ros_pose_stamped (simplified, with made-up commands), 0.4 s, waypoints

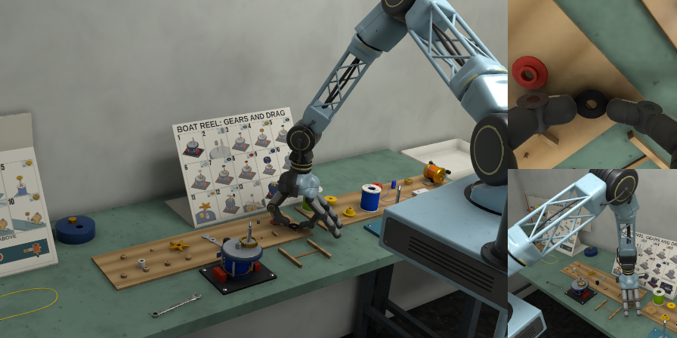R 702 -103 12, 0 1 -100, -80 -59 0, 26, tips 0 -26 158, 30 124 157, 0 23 160, -30 124 157. Base. Camera -475 1153 926, 68 -62 -40, -65 -75 7
pose: {position: {x: 0.7019, y: -0.1027, z: 0.0123}, orientation: {x: -0.893, y: 0.450, z: 0.000, w: 0.003}}
gripper: {position: 0.0260}
thumb: {thumb_x: 0.0000, thumb_y: -0.0263, thumb_z: 0.1578}
index: {index_x: 0.0303, index_y: 0.1240, index_z: 0.1574}
middle: {middle_x: 0.0000, middle_y: 0.0230, middle_z: 0.1604}
ring: {ring_x: -0.0303, ring_y: 0.1245, ring_z: 0.1567}
base: {forward: 0.0000, left: 0.0000, turn_left: 0.000}

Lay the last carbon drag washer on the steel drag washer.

pose: {position: {x: 0.7020, y: -0.1029, z: 0.0125}, orientation: {x: -0.893, y: 0.450, z: 0.000, w: 0.003}}
gripper: {position: 0.0209}
thumb: {thumb_x: 0.0000, thumb_y: -0.0253, thumb_z: 0.1566}
index: {index_x: 0.0303, index_y: 0.1200, index_z: 0.1609}
middle: {middle_x: 0.0000, middle_y: 0.0178, middle_z: 0.1582}
ring: {ring_x: -0.0303, ring_y: 0.1210, ring_z: 0.1602}
base: {forward: -0.0001, left: 0.0000, turn_left: 0.000}
